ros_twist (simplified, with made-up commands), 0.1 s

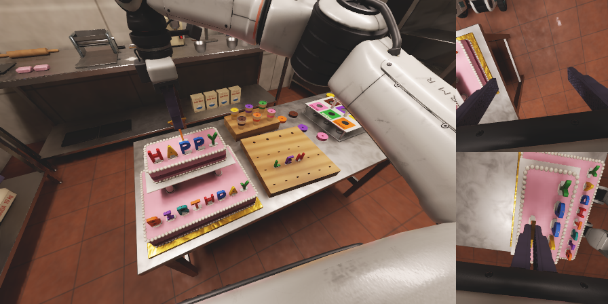R 516 24 289, 0 -1 -100, -99 -14 0, 6. L 392 411 320, 0 1 -100, 0 100 1, 128. Base. Head -15 48. Camera 146 -20 553, 65 -17 -74, -26 -97 0

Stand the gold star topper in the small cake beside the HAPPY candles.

right_twist: {linear: {x: 0.000, y: 0.000, z: 0.000}, angular: {x: 0.00, y: 0.00, z: 0.00}}
right_gripper: {position: 0.030}
left_twist: {linear: {x: 0.000, y: 0.000, z: 0.000}, angular: {x: 0.00, y: 0.00, z: 0.00}}
left_gripper: {position: 0.128}
cmd_vel: {linear: {x: 0.000, y: 0.000}, angular: {z: 0.00}}
head: {pan: 0.00, tilt: 0.00}
